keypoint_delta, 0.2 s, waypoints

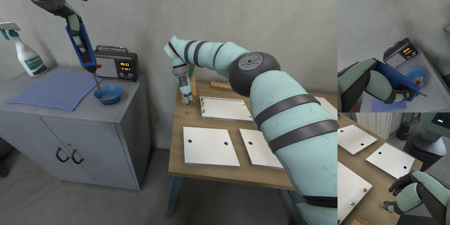R 111 338 463, 38 87 31, -3 35 -94, 23, tips 13 22 104, 18 57 105, 4 58 105. L -246 130 413, 0 100 1, 24 1 -97, 36, tips 19 -14 104, 17 -63 105, 3 -62 105. Base. Head -14 32. Camera 440, 3 68 73, 100 -5 0

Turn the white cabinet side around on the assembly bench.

R511506507520496489498503486t500499500i500501500m500500500 L500499500497499514504500485t499480496i500515497m500507498 B500500500
